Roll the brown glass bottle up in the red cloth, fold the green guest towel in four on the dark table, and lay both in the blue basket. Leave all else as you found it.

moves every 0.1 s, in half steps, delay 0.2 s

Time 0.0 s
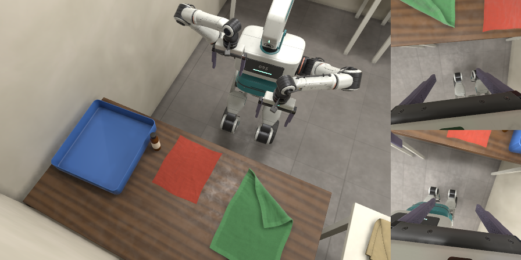C561 R534770489500600500408500538128e482725539 L583785424500600500408500538128e655731440

hold
R500496500 L500496500
R500486500e500486500 L500486500e500486500
R500472500e500472500 L500474500e500472500
R500462500e500462500 L500462500e500462500
R500452500e502458500 L500452500e498458502
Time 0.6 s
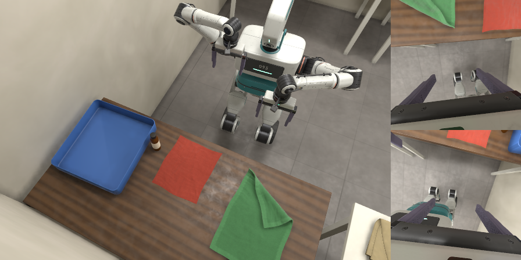C561 R534768489500600500408500538128e482724539 L583782424500600500408500538128e655730440

R500452500e502456500 L500452500e498458502
R500456500e502458500 L500456500e500458500
R500460500e500458500 L500458500e500460500
R500460500e500460500 L500458500e500460500
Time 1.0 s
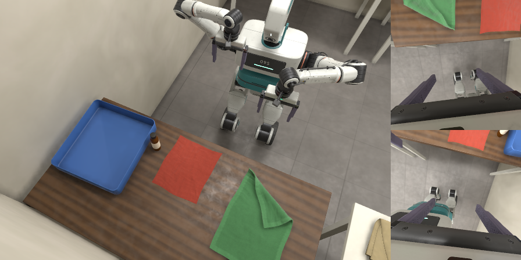C561 R534758489500600500408500538128e483715539 L583772424500600500408500538128e655721441

R500462500e500460500 L500464500e500462500
R500462500e500462500 L500464500e500462500
R500464500e500462500 L500462500e500462500
R500464500e500462500 L500462500e500462500
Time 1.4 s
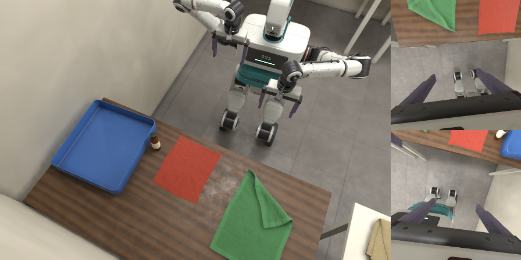C561 R534749489500600500408500538128e483706539 L583764424500600500408500538128e655712441

R500462500e500462500 L500462500e500462500
R500462500e500462500 L500464500e500462500
R500462500e500462500 L500462500e500462500
R500466500e498462500 L500466500e500462498
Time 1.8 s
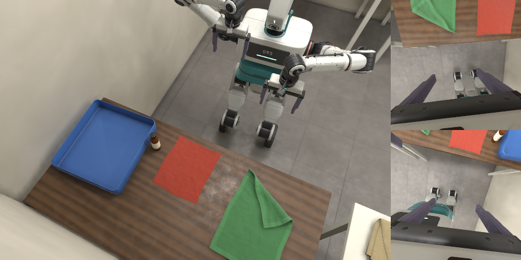C561 R534740489500600500408500538128e483698539 L583755424500600500408500538128e655704441

R500474500e496464500 L500474500e502464498
R500488500e496480500 L500488500e502478498
hold
hold
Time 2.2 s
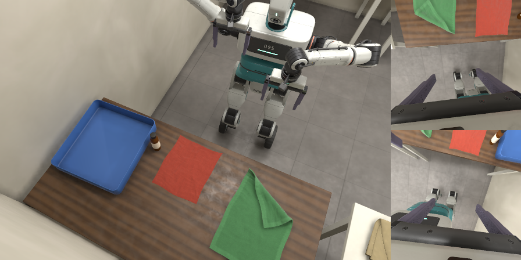C561 R534734489500600500408500538128e483689539 L583748424500600500408500538128e655695440

hold
hold
hold
B501500504
B505500513
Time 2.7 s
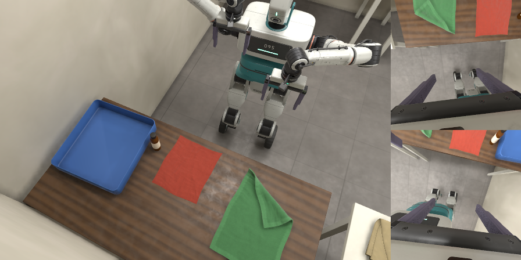C561 R534734489500600500408500538128e482689539 L583749424500600500408500538128e656695440

B509500526
B513500538
R502500496 L502500498 B517501548
B521501556
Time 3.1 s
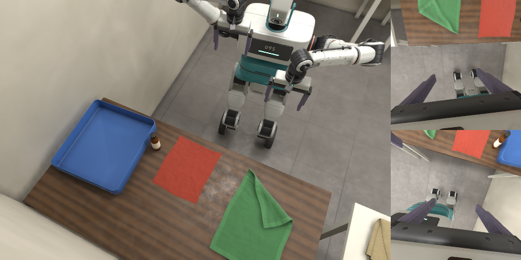C561 R536734484500600500406500533128e481689533 L588749421500600500406500533128e658695441

L502500498 B523501564
L502500498 B525502570
B526502574
B526502576
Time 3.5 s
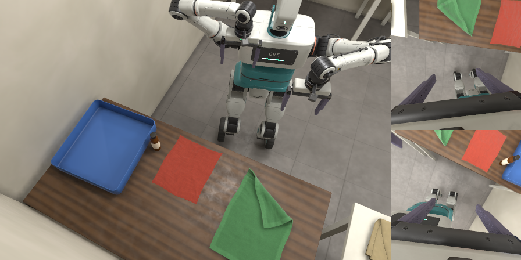C561 R543734464500600500401500516128e481689505 L606749413500600500401500516128e671695444

B526502576
L500500502 B526502574
B525502569
B522501563
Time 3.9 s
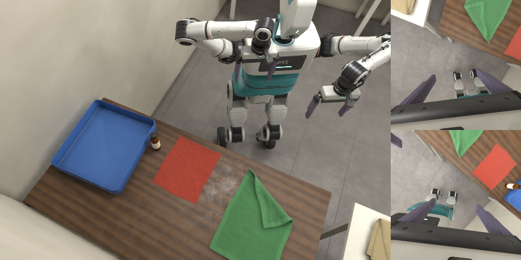C561 R557734443500600500400500492128e487689468 L631748407500600500400500492128e686695453

B519501556
B516501546
B513500535
L498500500 B509500524
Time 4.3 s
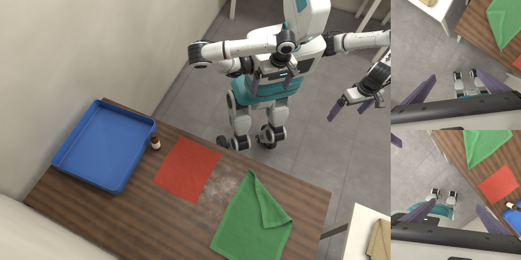C561 R572734428500600500403500474128e500689438 L651749407500600500403500474128e698695463

B504500513
R496500502 L496498500 B502500500
L498498500 B503500488
R498500500 B507500477
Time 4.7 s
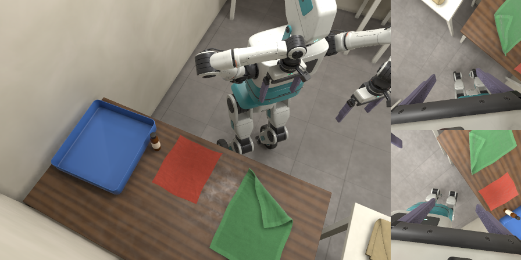C561 R578734423500600500405500468128e506689427 L658749407500600500405500468128e701695467

R500500498 B511500466
L500502498 B515499456
B517499447
L498500498 B520499439
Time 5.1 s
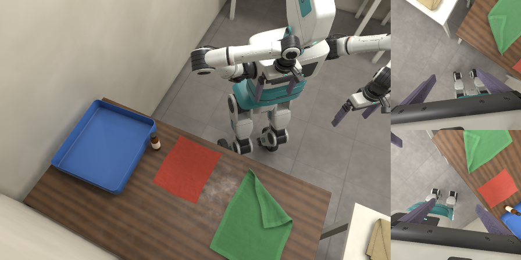C561 R573734422500600500403500476128e502689430 L651748399500600500403500476128e700695457

R498500500 B522499432
B523498427
L498500500 B524498424
B525498423
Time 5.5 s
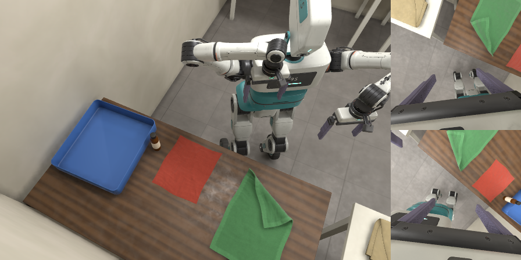C561 R560734419500600500400500495128e493689440 L633749381500600500400500495128e692695430

B525499423
B524499425
L500500500 B522498429
B521498434
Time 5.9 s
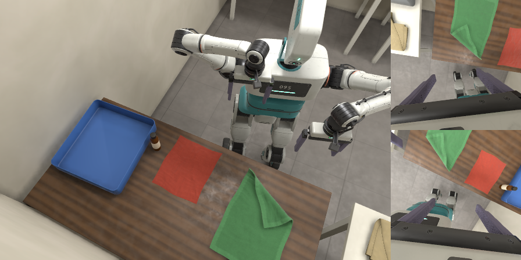C561 R543734419500600500402500521128e483689459 L603749363500600500402500521128e671695392

B519499440
B517499448
B514499457
B510500467
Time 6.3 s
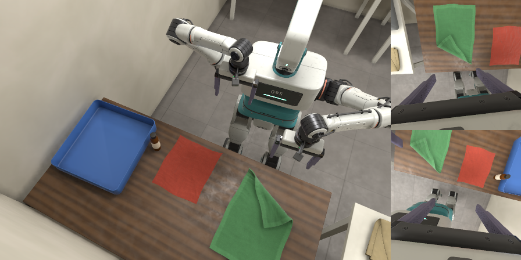C561 R532734421500600500407500538128e480689469 L582749356500600500407500538128e656695375

L502500500 B506500479
B503500490
R502500498 L504500500
R502500498
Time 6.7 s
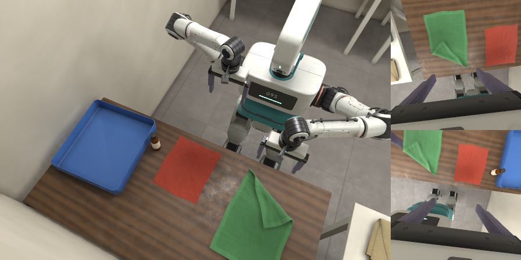C561 R527734423500600500411500546128e479689477 L570749354500600500411500546128e644695365

hold
hold
hold
hold
L498502496
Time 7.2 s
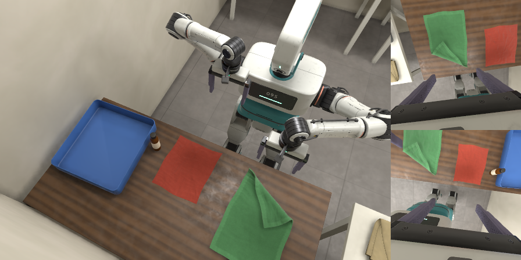C561 R527734423500600500411500546128e480689477 L571749354500600500411500546128e644695364

L494504490496502502500
L489506482492502506500
L485508475490504510500
L480508467486506511500e510502500
L474508459483508513500e510500502
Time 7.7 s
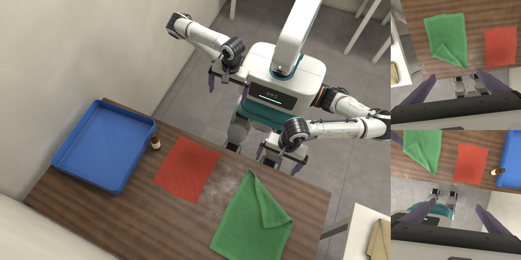C561 R527734423500600500411500546128e480689477 L569749352498600497412499547128e644695364

L470508451479510517500e512502499
L465506444475512519500e516506497
L463502440471514519500e516506497
L457498438469518521500e518506495
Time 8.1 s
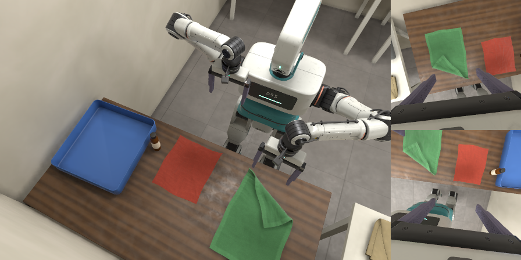C561 R527734423500600500411500546128e480689477 L564751343487598485415497552128e646696364

L453492436465524522500e520508495
L451484436461528522500e522510497
L447476442457530524500e524510497
L444464453455536524500e526510497
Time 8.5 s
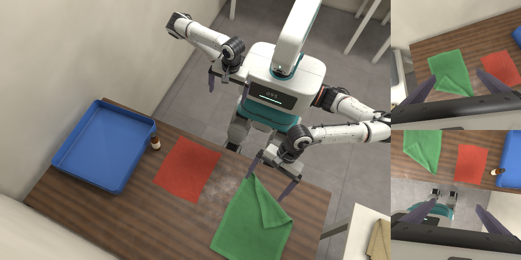C561 R527734423500600500411500546128e480689477 L555751330469589466424498564128e650697363

L442458465451542522500e526512495
L439450479447546520500e526516495
L438440499443550521500e526518495
L439432521439556521500e528520495
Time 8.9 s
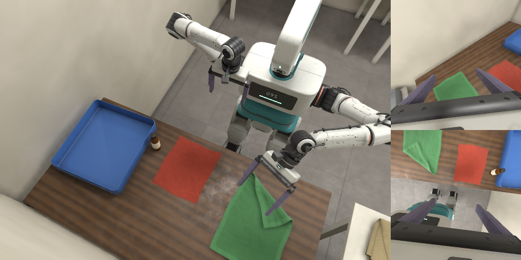C561 R527734423500600500411500546128e479689477 L543744319444567451443512581128e655700362

L442422545431562519500e528522493
L449416568423566518500e528524493
L460412594413568518500
L477412615403568518500
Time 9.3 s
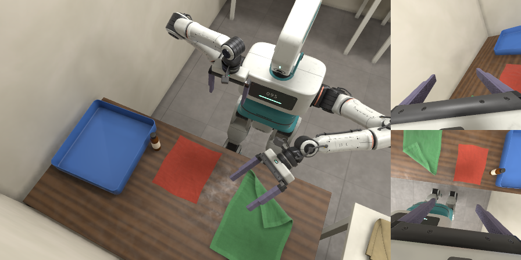C561 R527734423500600500411500546128e480689477 L529729323417535457476547585128e660704361

L498418632395566519500
L519432643385564523500
L537454646379562526500
L557480644373560528500
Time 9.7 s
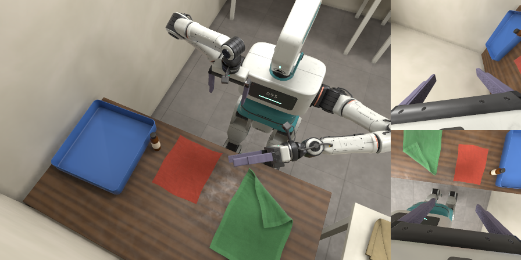C561 R527734423500600500411500546128e480689477 L524711347400504492501593536128e666709360

L572508635371558532500
L583538616373556532500
L588564594375554532500
L591584568379554530500
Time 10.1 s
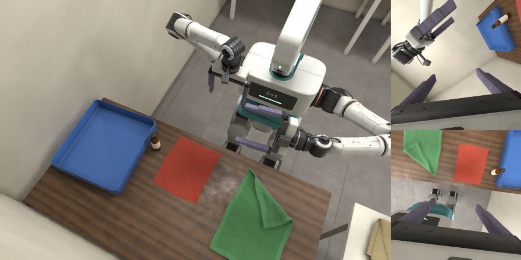C561 R527734423500600500411500546128e480689477 L535706378408499538478582447128e672716359

L592600538385552525500
L590608508389552519500
L589610480394552513500e518520503
L588606458402550507500e516522503
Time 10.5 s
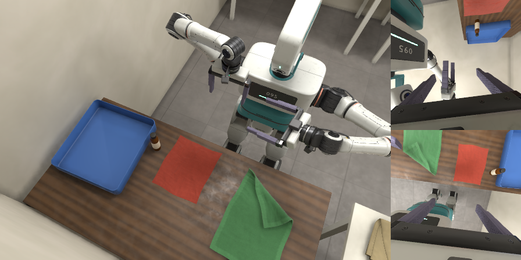C561 R527734423500600500411500546128e480689477 L555724394425529560439505421128e678722360

L585598440410546500500e516518505
L585586426416544494500e514516505
L586572416423542488500e516512507
L584558414433536483500e514512507
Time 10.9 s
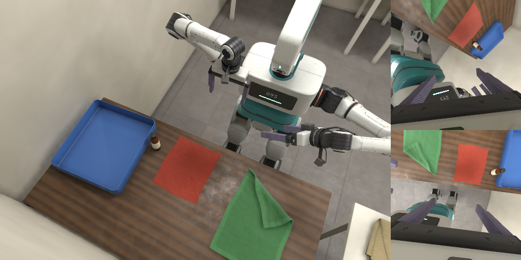C561 R527734423500600500411500546128e479689477 L574747386443568547418455466128e683727361

L582542414441532481500e512514505
L580532418447528478500
L577522426453524476500
L571512435461520476500
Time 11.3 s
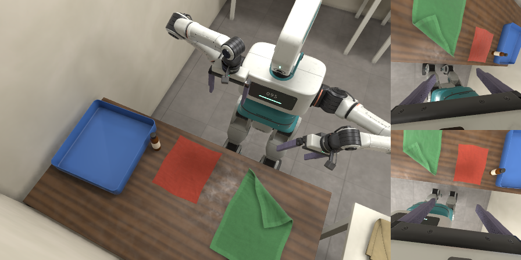C561 R527734423500600500411500546128e479689477 L593760367462591519410459515128e687730363

L563504443469516477500
L556500451475512481500e508510504
L548498462479510483500e504508502
L539498472485508485500e502506500
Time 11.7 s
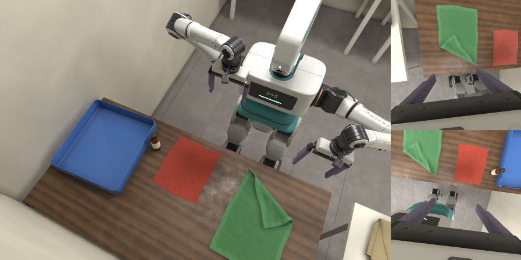C561 R527734423500600500411500546128e480689477 L609764353480598495409483539128e690731365

L527498481489504488500
L517500487494502492500
L510498494
L502498498498500500500
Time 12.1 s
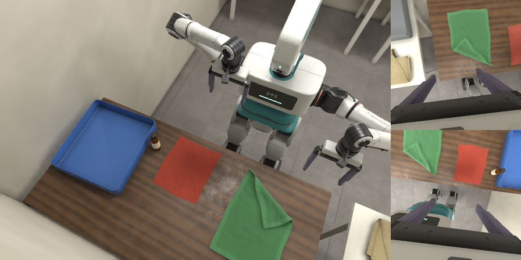C561 R527734423500600500411500546128e480689477 L618763346490598484411498545128e691733366

hold
hold
hold
hold
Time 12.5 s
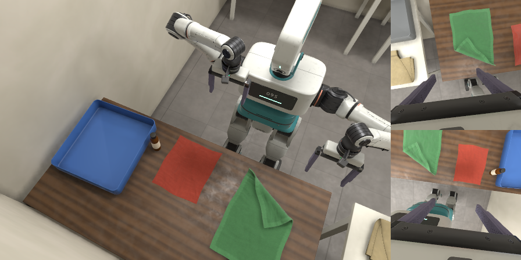C561 R527734423500600500411500546128e479689477 L620763345491598482411500546128e691733366

R496500500500502500500
R490498500498504502500
R482496501496506502500e501500518
R476496503496508502500e501500526
R468496503496510502500e501500530 L500500500
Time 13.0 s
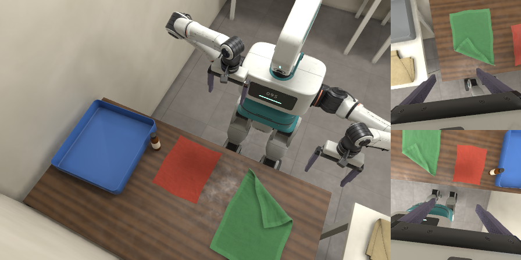C561 R526734423499600499412500547128e479689478 L619763345491598482411500546128e691733366

R462496506494512504500e500502536
R456494508492516504500e500506542
R450492510492518504500e500508546
R447492514492518504500e500510550
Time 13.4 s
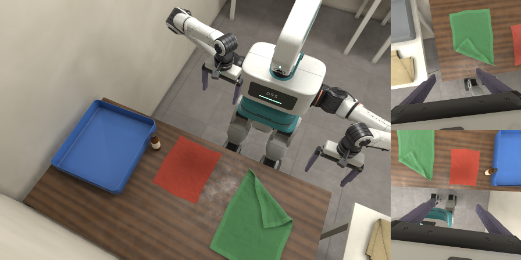C561 R518733424497600495416500555128e479689484 L619763345491598482411500546128e691733366

R443494519490520502500e501514556 L500500500
R439496523490520502500e499522558
R437498525490520500500e499526558
R437500529490520498500e499530558
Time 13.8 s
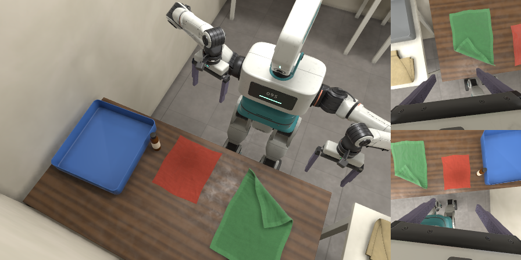C561 R506731428494599489425503567128e479692496 L619763345491598482411500546128e691733366

R437504531490520498500e497538558
R439510533490518496500e494544554
R443516533490516494500e492548550
R447522532492514494500e490554547
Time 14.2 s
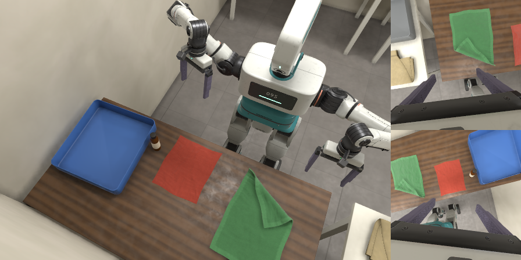C561 R492732434494598482436510576128e478699509 L620763345491598482411500546128e691733366

R451528528492512492500e490558539
R457534522492510490500e487560531
R465538516494506490500e485562523
R470542509494502492500e485560513
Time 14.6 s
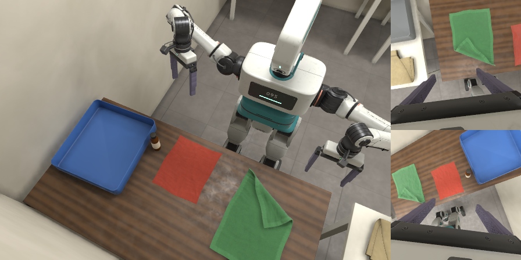C561 R481737440498597475445520581128e475712519 L620763345491598482411500546128e691733366

R476544501496498492500e482558505
R484544493496494492500e478558493
R491544486498492492500e477552485
R497542480500490494500e477546479
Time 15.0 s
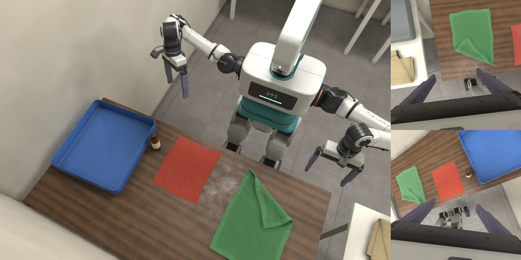C561 R475746442506595470447529580128e471726522 L619763345491598482411500546128e691733366

R501540474500486498500e475542471
R507536470500484500500e472538461
R511530467500482502500
R512526465502482506500e476526455
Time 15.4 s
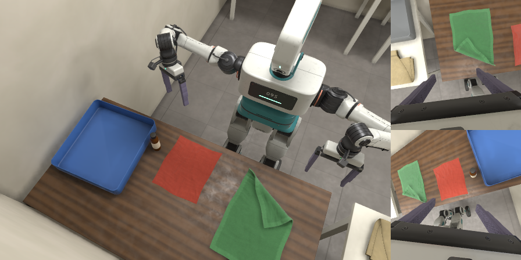C561 R474755436512594469441532574128e466737517 L620763345491598482411500546128e691733366

R514522463502482508500e478516451 Le502498502
R514518463502482508500e482506453 Le502500502
R513514467504482510500e484498457 Le500500502
R513510471505482512500e488494457
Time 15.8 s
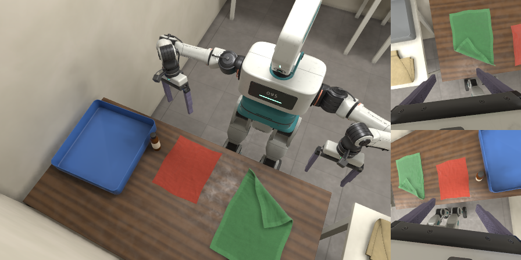C561 R477761429512595473430528566128e461742507 L619763345491598482411500546128e691733366

R511508473505484514500e490490460
R511506475505486514500e492484464
R509502478503488514500e495482468
R507502480503488514500e497480470
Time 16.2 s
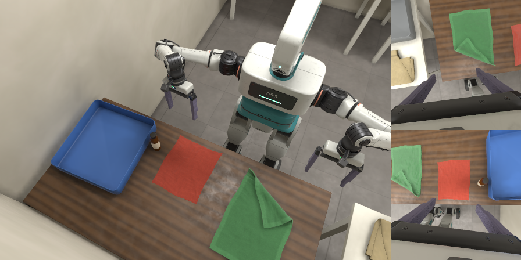C561 R480763422506597478420518557128e458741497 L619763345491598482411500546128e691733366

R503502484505490514500e497480474
R503500486503490512500e499482476
R502498490502492510500e499486482
R500498492502494510500e499486486
